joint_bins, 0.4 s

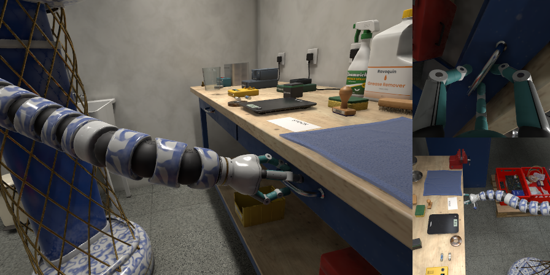R joints 41 9 -28 9 24 -15 -83, 936 87 53, 67 67 -31, 22 22 95, 39, tips 0 -28 146, 24 14 147, -24 14 147. Torso joints 550. Camera 1039 -380 319, -54 78 -32, 83 55 -8

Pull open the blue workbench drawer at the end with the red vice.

128 131 129 125 136 131 125 38 128 133 128 123 125 128 133 125 128 128
